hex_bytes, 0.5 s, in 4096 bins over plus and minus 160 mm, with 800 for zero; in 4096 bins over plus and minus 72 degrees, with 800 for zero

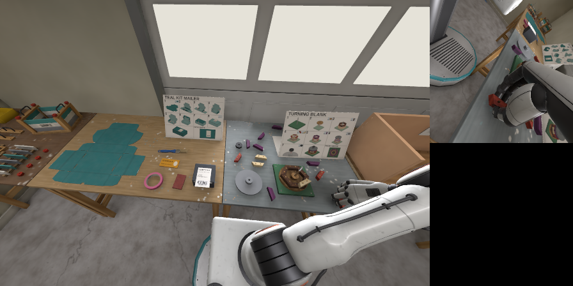R 650 760 260, 6 98 21, -99 3 12, 17, tips 21 48 176, 34 86 178, 9 87 178, -14 57 88, -30 57 79. Base. Camera 799, 0 76 65, 100 0 0

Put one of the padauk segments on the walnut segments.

65DBA75167817EE5DBFB28008008008008008008008008007F78157AF7EF8177C8800800800
